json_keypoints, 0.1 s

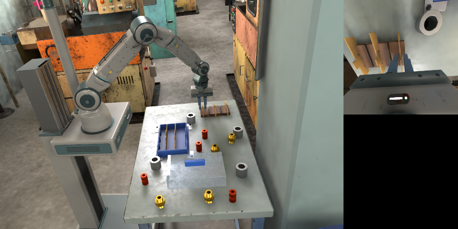R 561 211 40, 0 0 -100, -100 -7 0, 16. Base. Camera 598 -1079 796, -14 84 -52, 99 9 -11
{"arm": {"points": [561.2, 210.8, 160.3, 578.9, 212.2, 40.2, 543.0, 209.9, 40.3]}, "base": [0.0, 0.0, 0.000]}

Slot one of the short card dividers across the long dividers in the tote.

{"arm": {"points": [560.9, 211.5, 156.6, 578.8, 212.4, 36.6, 542.9, 210.0, 36.6]}}
